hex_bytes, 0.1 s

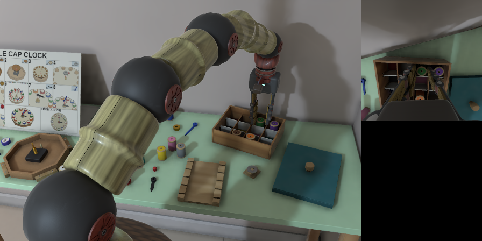R 239 783 1019, 0 100 -1, 91 0 -40, 34. Base. Camera 843, -3 61 79, 100 5 0

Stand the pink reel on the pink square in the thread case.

7FF7FE7C6800800800BE5800800800
